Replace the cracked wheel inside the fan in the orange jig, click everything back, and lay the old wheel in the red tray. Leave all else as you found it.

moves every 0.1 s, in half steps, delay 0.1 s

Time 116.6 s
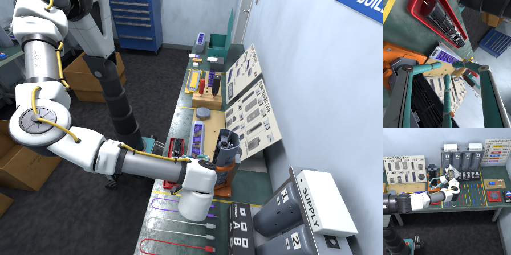C548 R511660344504560580494420560032t500478700i519511700m481511699e428574310

R498532505511518509500
R498514504
R498506504
hold
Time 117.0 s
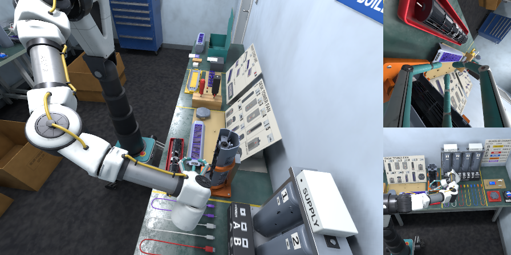C548 R511666345510554584507416553032t500478700i519511700m481511699e429579313

hold
hold
R498504504
R499516506500498500500
R499538511
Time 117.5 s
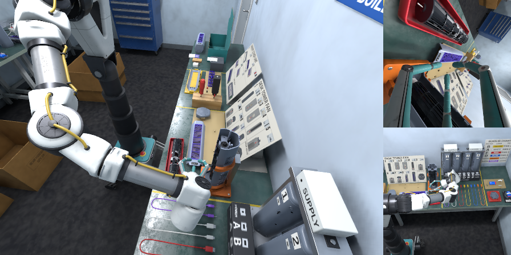C548 R511667344510554584507416553032t500478700i519511700m481511699e430579313

R500556515501496498500
R502562521501496498500
R501558527
R500540533500498500500
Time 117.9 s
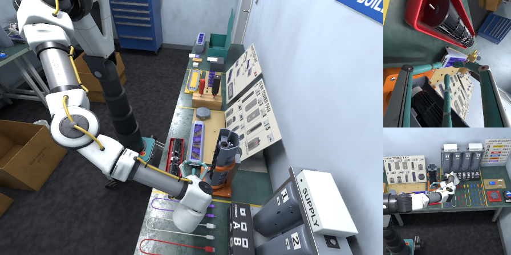C548 R512676347509553585505415552032t500478700i519511700m481511699e435584319

R500524538e519514520
R500510538
R499502535
R499498526
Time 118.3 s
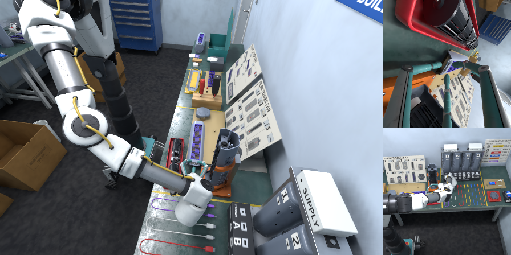C548 R512681352508553585505415552032t500478700i519511700m481511699e438587322

R498496519
hold
hold
hold
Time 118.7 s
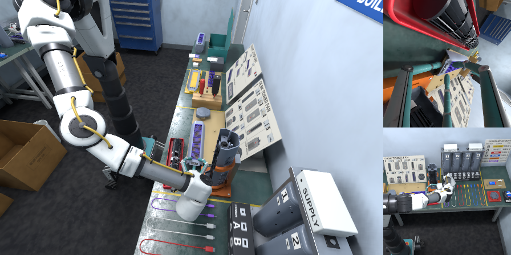C548 R513681355508553585505415552032t500478700i519511700m481511699e437587321

Rt500503500i497498500m502499500
Rt500506500i495497500m504498500
hold
Rt500506500i495497500m504498500
Rt500501500i495497500m504498501
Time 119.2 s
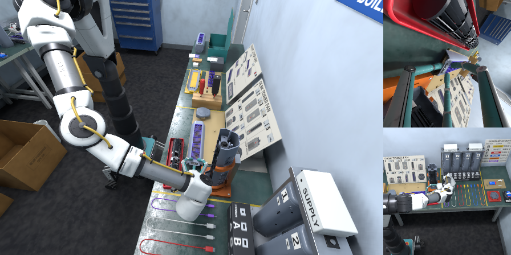C548 R513681355508553585505415552022t500483700i514508700m485509699e437587321

hold
Ri495497500m504498500
Ri495497500m505497500
Rm505497500
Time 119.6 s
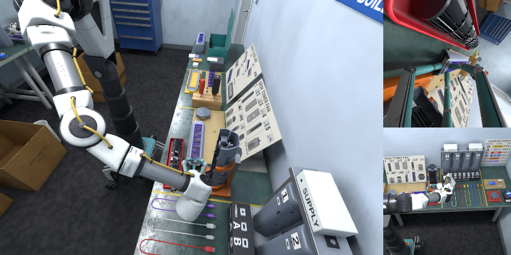C548 R513681355508553585505415552014t500483700i509505700m489507700e437587321

Ri495497500m505497500
Rm505497500
Rt500502499i499499499m502499499
Rt500519493i479487489m521488489
Rt500536484i459476473m541476473
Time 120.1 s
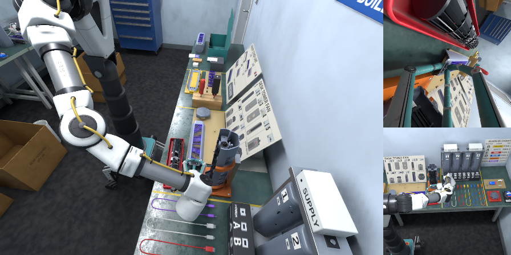C548 R513681355508553585505415552007t500483700i505503700m494503700e437587321

Rt500548474i446469457m553469458
hold
Rm551470460
Rt500545476i448469459
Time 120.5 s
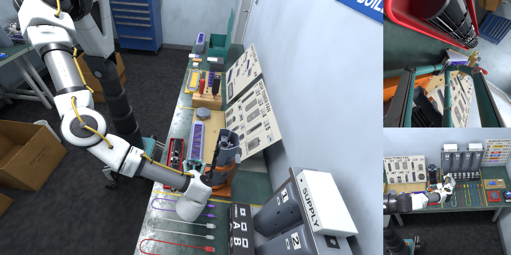C548 R512681355508552585505414551002t500486698i503503698m497503698e437588322

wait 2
R498496504
R498492504
R498484504
R498476505
